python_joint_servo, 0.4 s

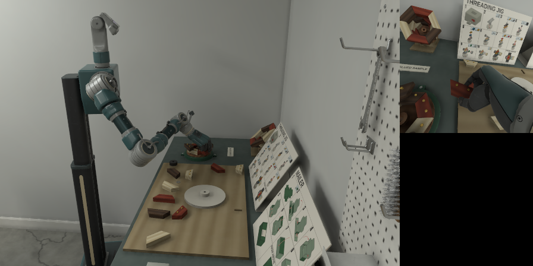R joints 33 29 -56 109 5 -83 99, 548 -38 962, 22 32 -92, 84 -55 1, 18, tips 15 23 124, 15 67 125, 7 45 63, -10 41 57, -22 41 51. Torso joints 834. Base. Camera 328 -1614 1648, 11 93 -35, 99 -12 0
arm.servo_j([0.579, 0.512, -0.981, 1.905, 0.089, -1.450, 1.725])
arm.gripper.move(0.018)
arm.move_thumb(0.015, 0.023, 0.124)
arm.move_index(0.015, 0.067, 0.125)
arm.move_middle(0.007, 0.045, 0.063)
arm.move_ring(-0.010, 0.041, 0.057)
arm.move_little(-0.022, 0.041, 0.051)
torso.move(0.834)
base.move(0.000, 0.000, 0.000)

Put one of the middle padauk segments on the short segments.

arm.servo_j([0.661, 0.216, -1.032, 1.690, -0.043, -1.616, 1.832])
arm.gripper.move(0.002)
arm.move_thumb(0.016, 0.039, 0.120)
arm.move_index(0.017, 0.052, 0.121)
arm.move_middle(0.007, 0.045, 0.062)
arm.move_ring(-0.010, 0.042, 0.056)
arm.move_little(-0.021, 0.041, 0.052)
